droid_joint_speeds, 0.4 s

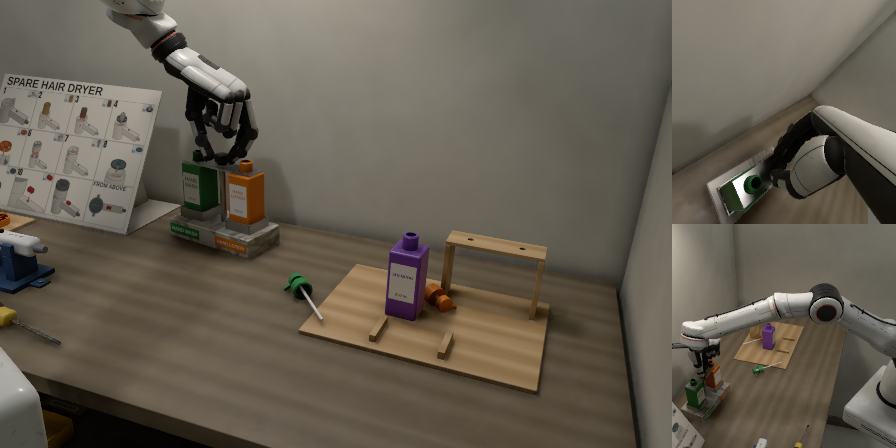R joints -40 50 61 -64 85 75, 697 372 1001, -1 0 -100, 70 -71 0, 23, tips 21 43 177, 34 87 178, 9 87 178, -15 61 79, -31 60 72. Torso joints 583. Base. Camera 61 -552 1306, 67 65 -37, 71 -71 4

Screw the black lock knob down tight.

[0.17, -0.52, 0.85, 0.43, -1.51, -0.67, 0.74, 0.000, -0.013, 0.000, 0.001, 0.020, 0.001, 0.000, 0.021, 0.001, 0.001, -0.006, 0.016, -0.003, 0.000, 0.008, 0.000, 0.000, 0.000, 0.000]
